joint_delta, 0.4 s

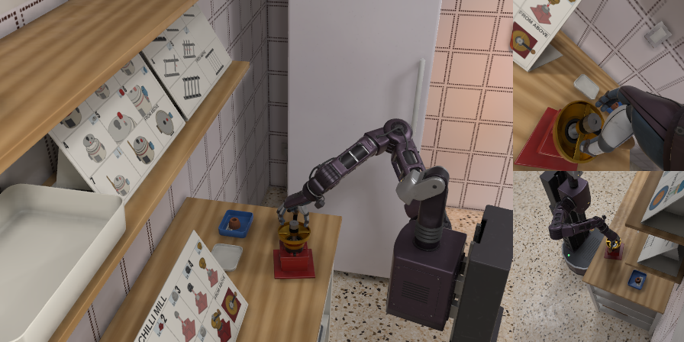R joints 135 47 -125 124 79 -56 68, 471 -123 172, 0 0 -100, 98 20 0, 61, tips 12 2 104, 20 76 105, 5 76 105, -8 34 54, -18 33 49. Torso joints 597. Base. Camera -122 1212 1281, 40 -75 -53, -89 -46 -3

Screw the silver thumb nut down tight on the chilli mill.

R519500513489537487475499t500501500i500500500m500500500r500500501l500500500 B500500500
